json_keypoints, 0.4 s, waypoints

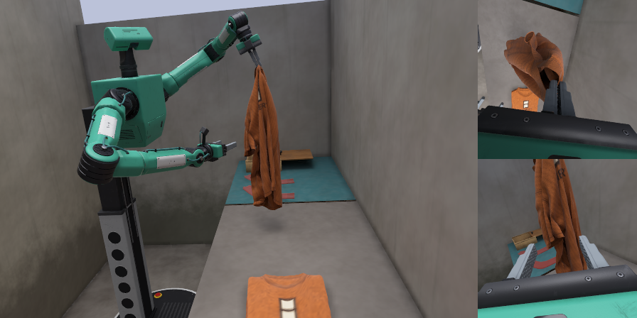R 485 -137 498, 51 86 0, 86 -51 1, 70. L 627 125 807, 38 0 -93, 93 1 38, 3. Base. Camera 707 -1529 840, -12 95 -28, 99 10 -8
{"right": {"points": [423.8, -240.2, 498.4, 445.7, -113.9, 497.9, 523.4, -159.5, 498.5]}, "left": {"points": [581.0, 125.5, 918.3, 637.0, 125.6, 811.5, 616.1, 125.4, 803.0]}, "base": [0.0, 0.0, 0.000]}

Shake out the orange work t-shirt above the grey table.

{"right": {"points": [424.2, -239.1, 500.0, 446.1, -112.9, 499.4, 523.7, -158.4, 500.0]}, "left": {"points": [579.9, 125.2, 918.8, 635.1, 125.7, 811.8, 616.6, 125.0, 804.1]}, "base": [-0.1, -0.1, -0.001]}
